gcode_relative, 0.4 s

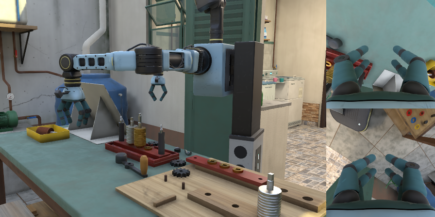R 447 -131 155, 0 0 -100, 91 42 0, 20, tips 19 -18 131, 19 18 131, -19 18 131, -19 -18 131. L 404 564 141, 0 0 -100, 99 13 0, 52, tips 19 34 131, 19 -34 131, -19 -35 131, -19 35 131. Base. Camera -443 1370 363, 49 -86 -15, -87 -50 0

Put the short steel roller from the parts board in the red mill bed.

T2 G91 G1 X0.0 Y0.0 Z0.0 A0.0 B0.0 C0.0 S51.9
M100 (base) -31.2 -22.6 12.4
